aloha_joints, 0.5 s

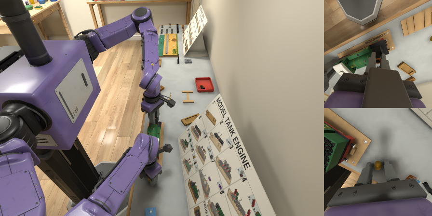R joints 86 53 72 123 -79 -88 -130, 386 -165 17, 0 0 -100, 75 -67 0, 36. L joints 110 33 64 121 -60 -81 -107, 382 72 99, 0 0 -100, 56 83 0, 16. Torso joints 736. Base. Camera 479 -485 701, -8 72 -69, 100 7 -3
[1.912, 0.569, 1.116, 2.117, -1.050, -1.421, -1.868, 0.17, 1.493, 0.927, 1.256, 2.155, -1.374, -1.530, -2.265, 0.38, 0.736, 0.000, 0.000, 0.000]

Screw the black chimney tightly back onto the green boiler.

[1.948, 0.548, 1.076, 2.118, -1.042, -1.379, -1.566, 0.33, 1.491, 0.927, 1.255, 2.154, -1.376, -1.529, -2.265, 0.38, 0.737, 0.000, 0.000, 0.000]
